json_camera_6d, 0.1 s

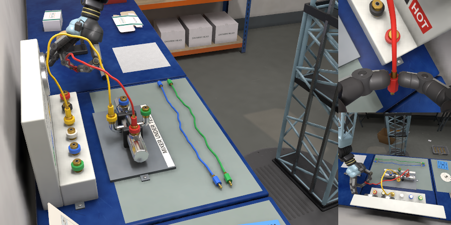R -313 -142 1351, -30 95 10, -95 -30 9, 8, tips 0 -18 157, 30 95 176, 0 14 159, -30 100 174. Base. Camera 1574, 0 -82 -57
{"arm": {"position": [-0.313, -0.142, 1.351], "rotation": [-0.119, 0.067, -0.991, -0.948, -0.305, 0.093], "gripper": 0.008, "thumb": [0.000, -0.018, 0.157], "index": [0.030, 0.095, 0.176], "middle": [0.000, 0.014, 0.159], "ring": [-0.030, 0.100, 0.174]}, "base": [0.000, 0.000, 0.000]}

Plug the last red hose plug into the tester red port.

{"arm": {"position": [-0.312, -0.145, 1.331], "rotation": [-0.173, -0.141, -0.975, -0.916, -0.341, 0.212], "gripper": 0.000, "thumb": [0.000, 0.003, 0.144], "index": [0.030, 0.094, 0.176], "middle": [0.000, -0.019, 0.135], "ring": [-0.030, 0.097, 0.175]}, "base": [0.000, 0.000, 0.000]}
